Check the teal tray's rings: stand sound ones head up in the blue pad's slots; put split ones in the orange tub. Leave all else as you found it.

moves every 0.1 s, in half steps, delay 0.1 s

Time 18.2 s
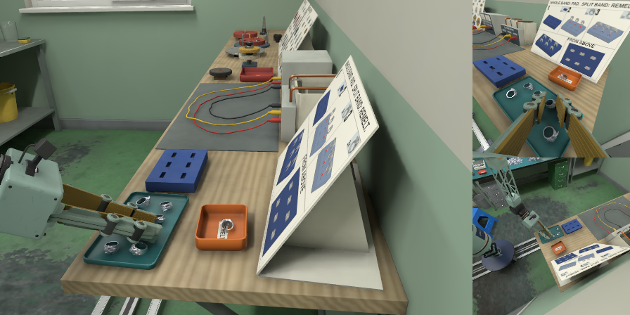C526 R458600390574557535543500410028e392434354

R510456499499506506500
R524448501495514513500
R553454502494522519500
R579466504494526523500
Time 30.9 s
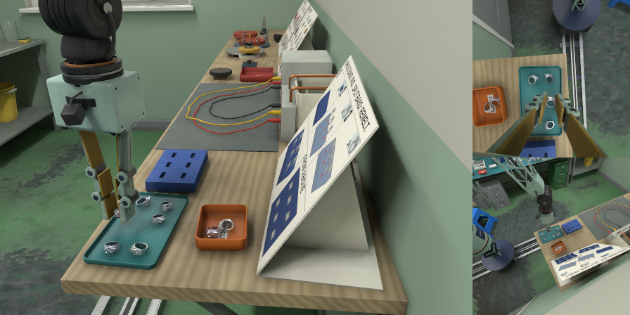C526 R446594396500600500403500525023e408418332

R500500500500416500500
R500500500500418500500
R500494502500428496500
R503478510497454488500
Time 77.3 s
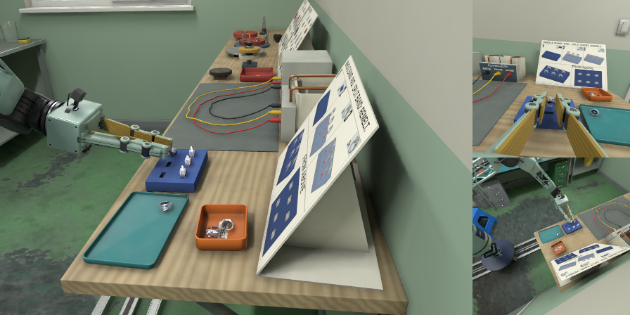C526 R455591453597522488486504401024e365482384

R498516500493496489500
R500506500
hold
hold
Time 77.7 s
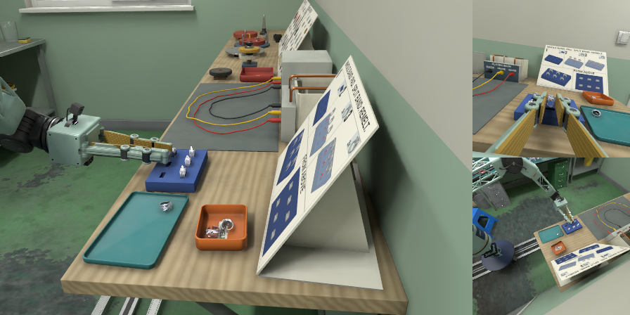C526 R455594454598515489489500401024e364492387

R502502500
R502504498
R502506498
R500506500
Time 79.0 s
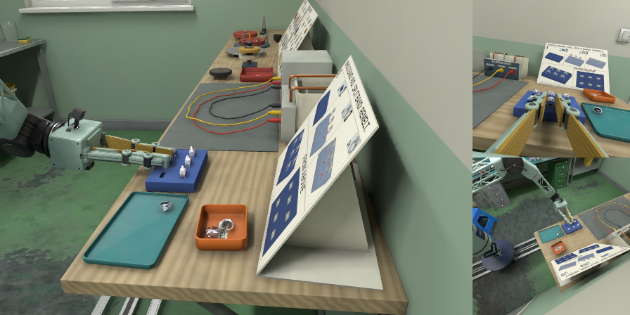C526 R456597453598515490489500401024e364494387

hold
R500500500500500500510
R500500500500500500505
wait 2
R498496500
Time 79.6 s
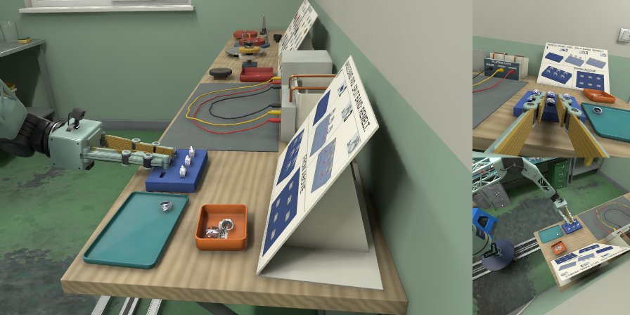C526 R456597453598515489489500401029e364494387

R492486501
R486476501502500502500
R488470501507502507500
R496468498512504517500
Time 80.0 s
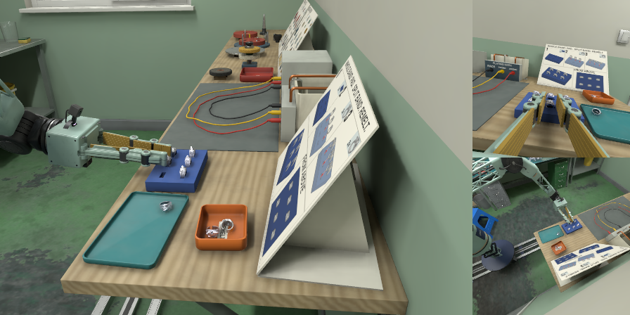C526 R454595454598515490490501401029e363491387

R501466494517504524500
R504466483519506530500
R507476473522508532500
R511484467522510534500
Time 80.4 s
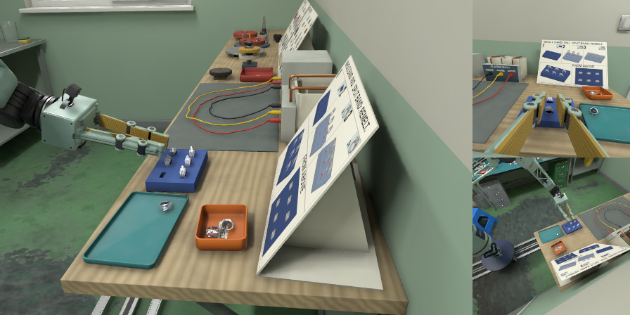C526 R454587451594533490486512402029e366469380

R512490463520510534500
R512494461520510534500
R512496461520512534500
R512496461518514534500
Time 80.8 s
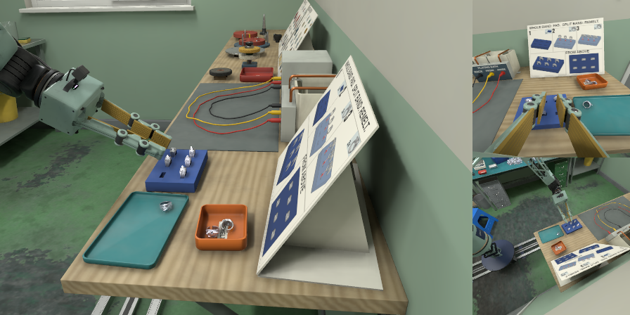C526 R456585443584554492476523406029e372451370

R512498461518514534500
R512500459518514534500
R512500459516516535500
R512500461514516535500
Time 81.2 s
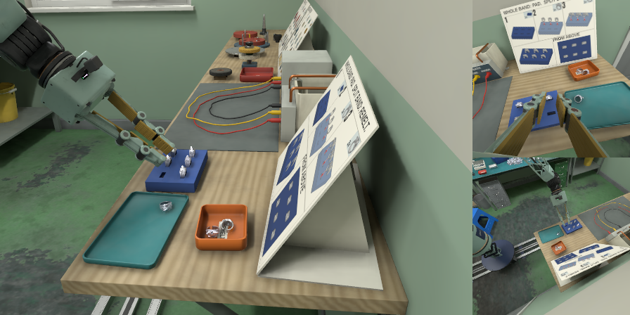C526 R458585436571570493463528411029e379441362

R512502461514516537500
R512502461514518535500
R514506460514518535500
R512508461512518535500
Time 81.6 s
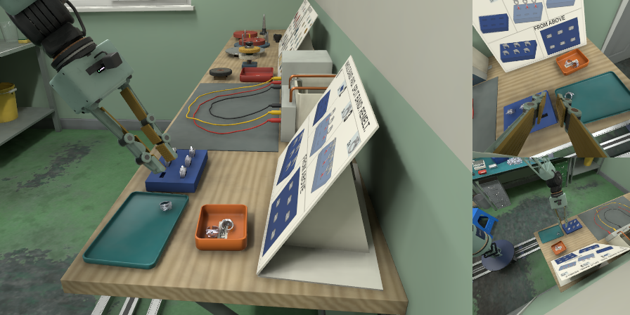C526 R461585426551586495445527421029e391429350

R512508461510518535500
R510512463510518535500
R510520465508520535500
R511524467508520535500
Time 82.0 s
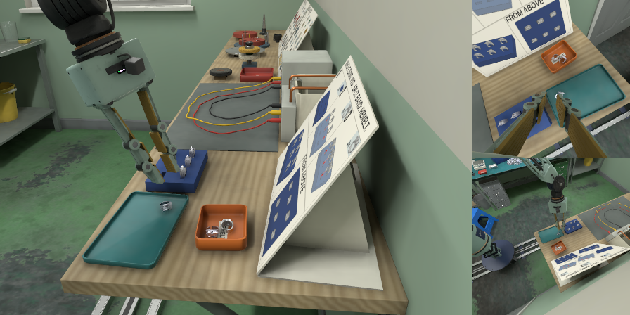C526 R462587419532595497432521430029e400426344

R509530475506520536500
R506534483506518534500
R501534492505514528500
R500526498504510520500
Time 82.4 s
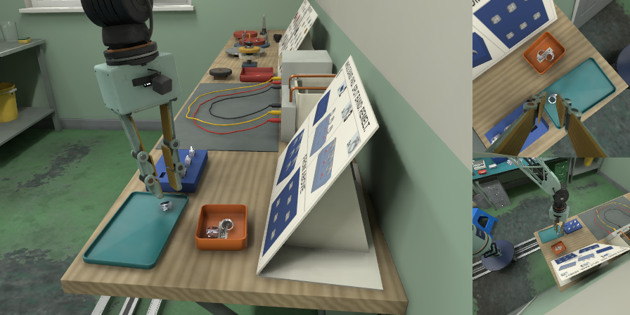C526 R464594413507600498418505443029e414430340

R500512500501504512500
hold
R500502500
hold
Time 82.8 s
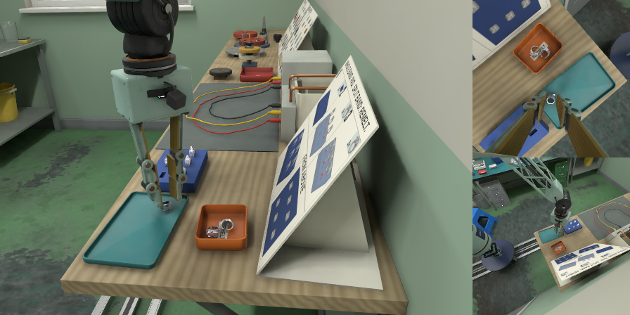C526 R464596413500600499416500445029e417432340

R500504500
R498512500502498500500
R498520500502496500500
R500522500
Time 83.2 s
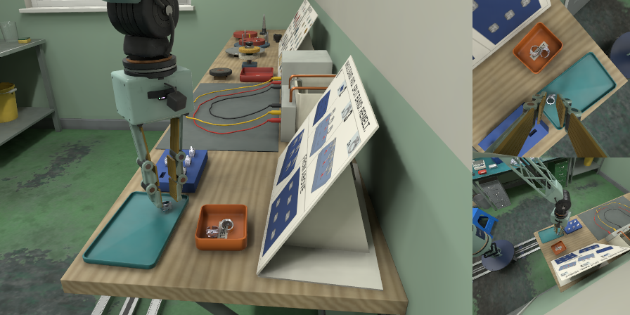C526 R464598413500600500417500444029e418433341

R500518500
R500514500
R500510500
hold
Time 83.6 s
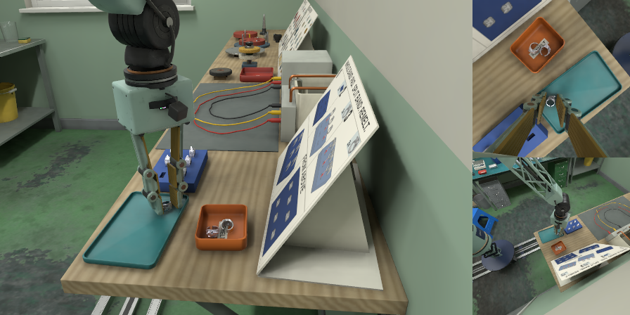C526 R464601413500600500417500444029e418435341

R500502500
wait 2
R500502500500500500490
hold
R500502500500500500493
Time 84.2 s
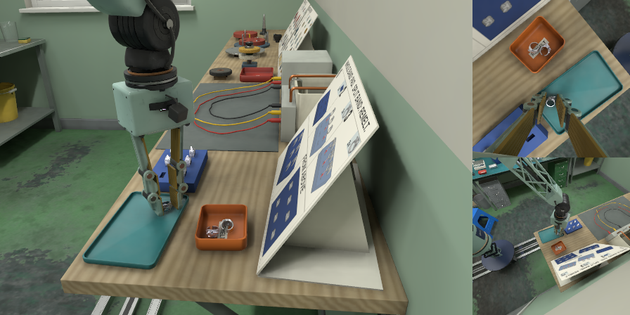C526 R464602413500600500417500444027e418435342

hold
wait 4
R500488500
R500474500500498498500
R500466500499492488500
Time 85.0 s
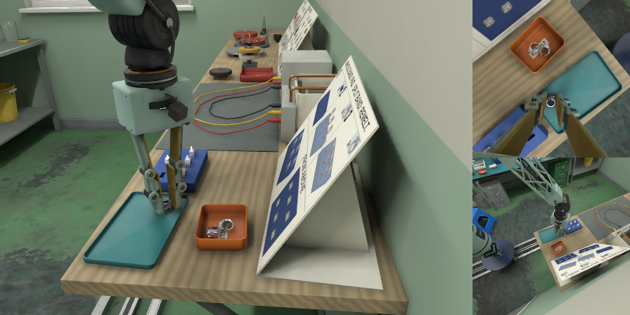C526 R464599413500600500418501443024e418434341

R500468502497486476500
R499468506495482468500
R497466508492480465500
R496466515490480465500
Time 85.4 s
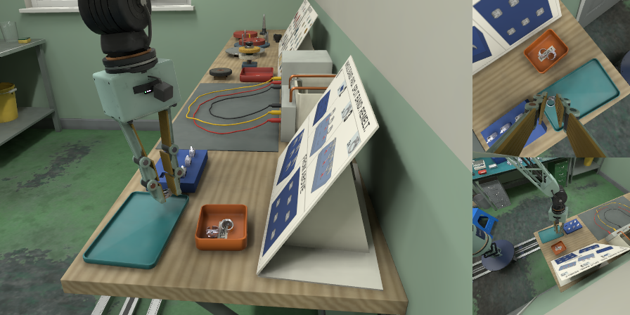C526 R464593414516599500425512435024e411428340

R492470519488480463500
R493474525486482463500
R489478529486482463500
R489482531486482463500
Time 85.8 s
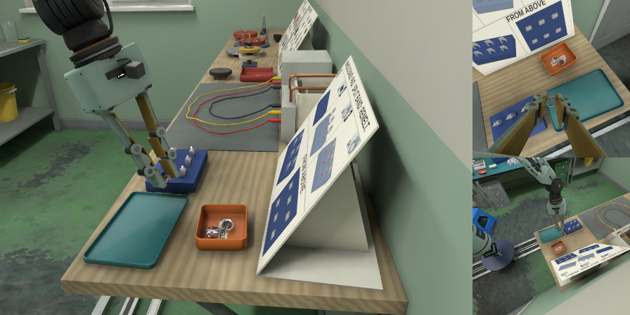C526 R462587419541591495441523423024e395426346

R487488534486482461500
R486492536486482461500
R486496536484482463500
R488496536484484463500
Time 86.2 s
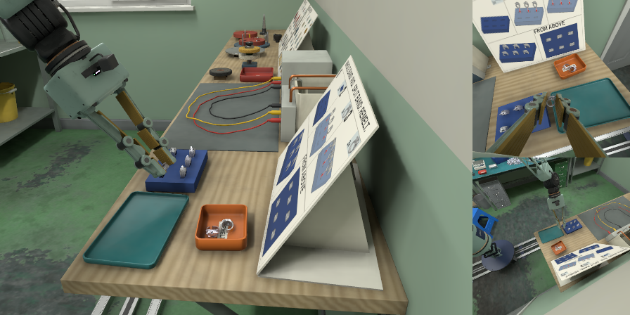C526 R460585425560580493456526414024e387430352

R488500536482486464500
R486502536482486462500
R486506536482486462500
R487508534480486462500
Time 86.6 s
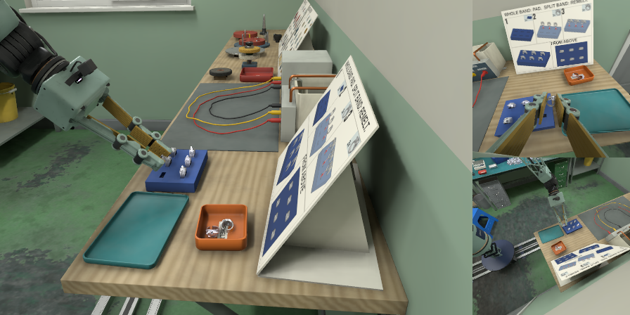C526 R457585432578562491471523407024e377441363

R487512532478488464500
R487516530480490464500
R489522527478490462500
R492528521478490462500
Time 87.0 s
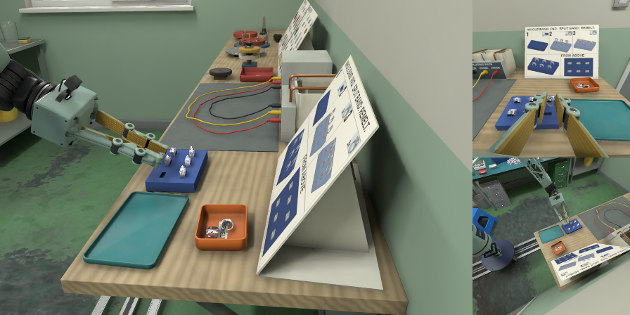C526 R455587438590542489482514403023e369457374

R496532515478492464500
R499530506483494470500
R498526504485494475500
R498514500490496485500
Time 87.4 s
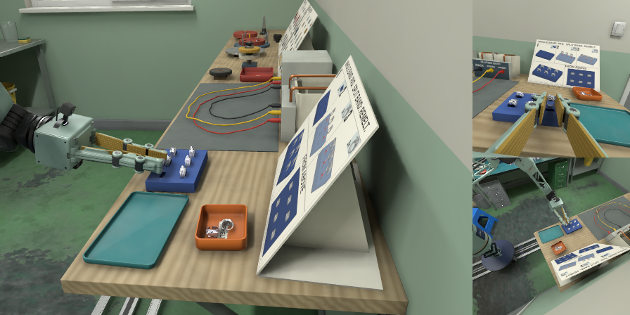C526 R454594441598518489489501401023e364481384

hold
hold
hold
hold
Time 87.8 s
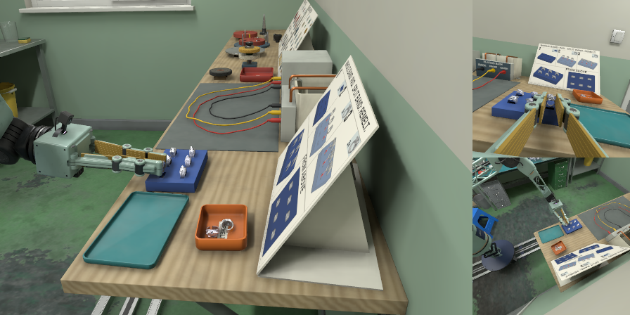C526 R454595441598515490490499401023e364484385

hold
R502500500
hold
hold
R500500502
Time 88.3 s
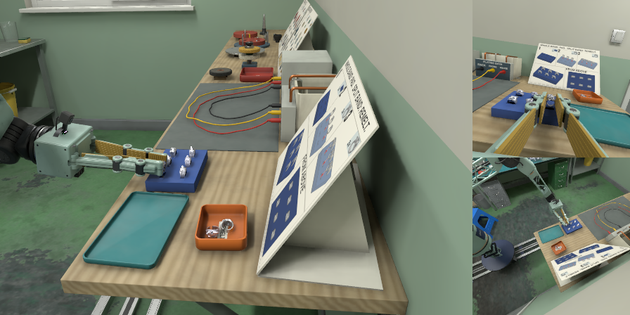C526 R454595440598515490489499401023e364484385

hold
R500500500
R498500498
R496502500502502498500
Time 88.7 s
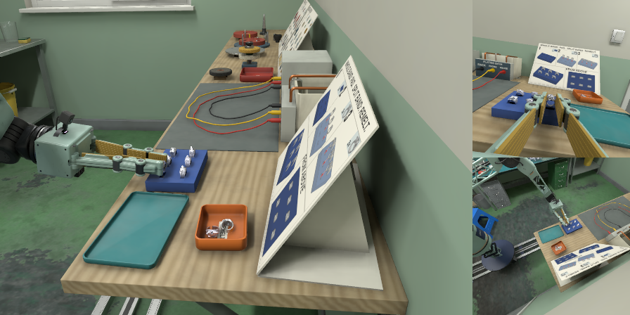C526 R454595441598515490490499401023e364484385

R496504500
R498506500
hold
R500504500
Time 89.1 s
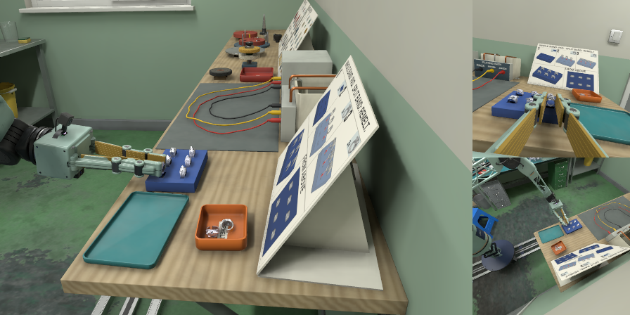C526 R454596441598514488488500401023e363485385

R500506500
R500508500
R500506500
hold
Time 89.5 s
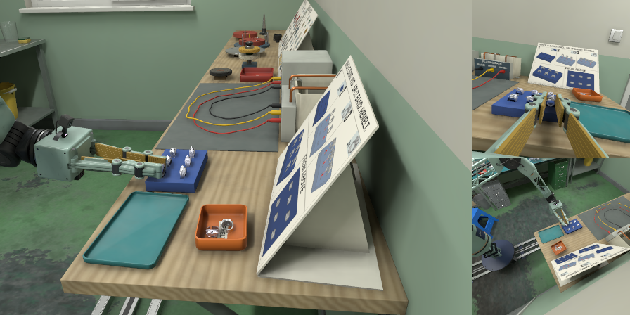C526 R453597441598514489488500401023e363487385

hold
hold
R500500500500500500510
R500500500500500500508
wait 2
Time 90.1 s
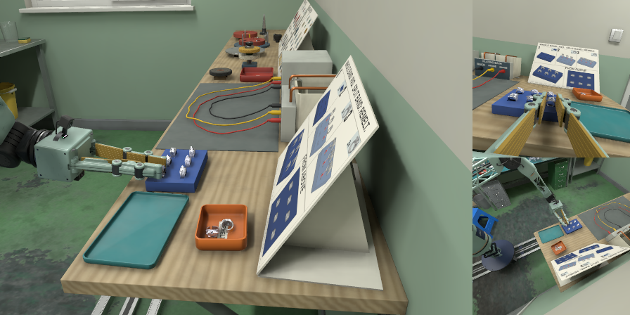C526 R453597441598514489489500401031e363486385

hold
hold
R496494500
R486484501
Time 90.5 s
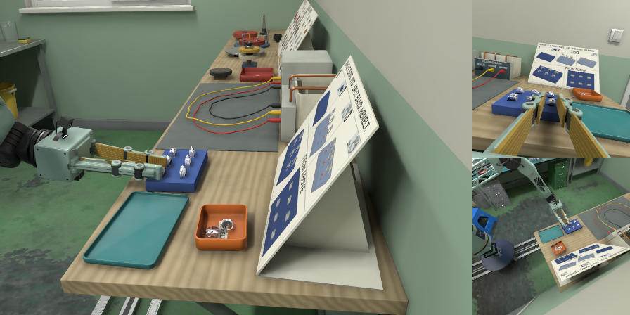C526 R453597441598514489489500401032e363486385

R484470502
R492458501
R500460500
hold
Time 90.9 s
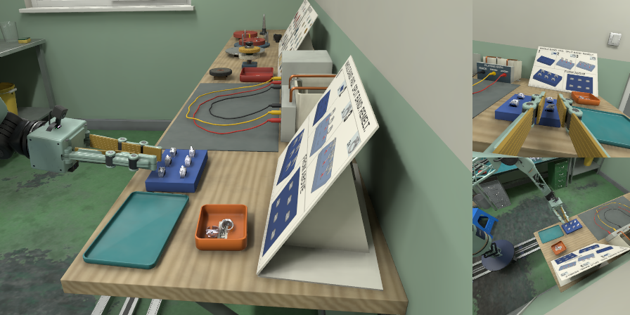C526 R451590441598514489489500401032e362481384

hold
R500500500
hold
hold
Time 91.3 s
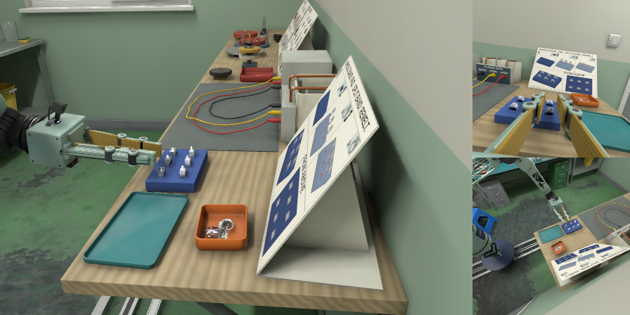C526 R451588441598514489489500401032e362479383

R498486500501500512540
R496470500503500524540
R494454499503500532540
R490456503504500536540
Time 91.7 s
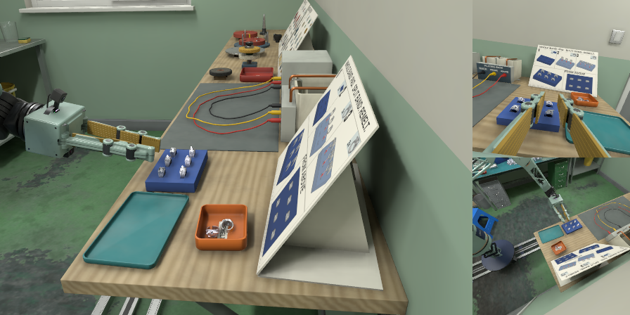C526 R451584441597524489489500401042e362472381

R486454501504502538540
R482456502504502540540
R482462504504502536540
R484466504503500528540
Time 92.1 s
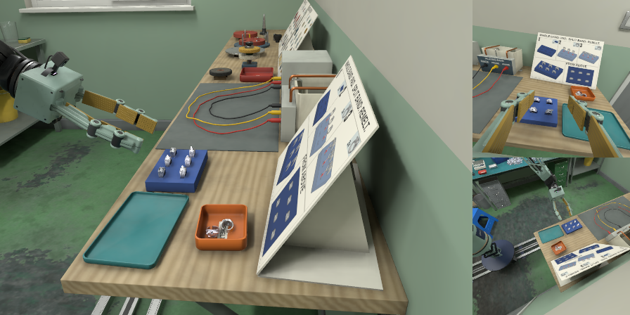C526 R447575441588547490489500401099e363451371

R490482503502500516540
R496494500501500508540
R500502500500502502540
R502498500500502500526
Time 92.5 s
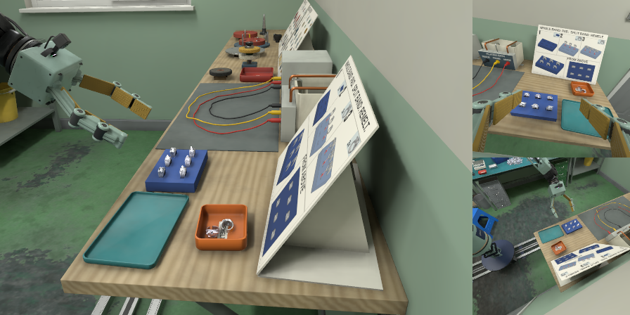C526 R446572442582556491489500401157e365442366

R500500502500500500500
hold
hold
hold
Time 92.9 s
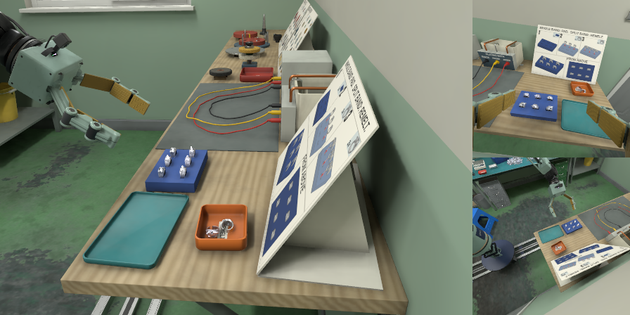C526 R446572442582556491488500401175e365442366

hold
hold
hold
hold
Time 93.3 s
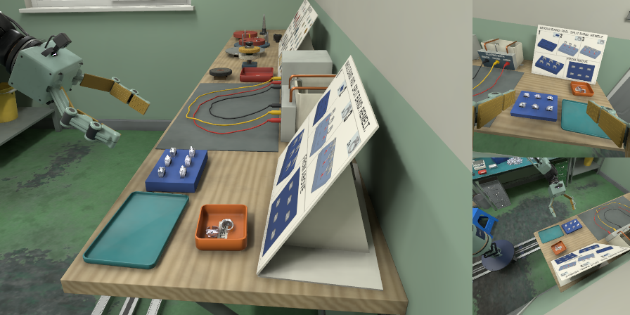C526 R446572442582556491488500401175e365442366

hold
hold
hold
hold
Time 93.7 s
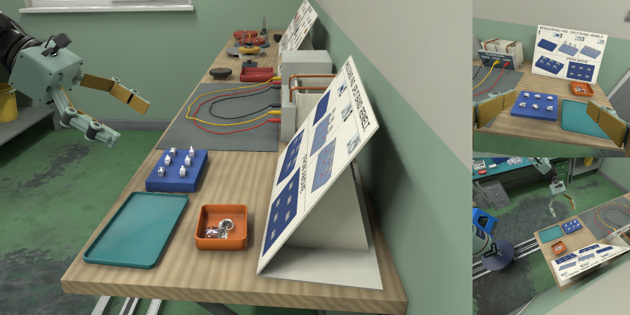C526 R446572442582556491488500401175e365442366

done
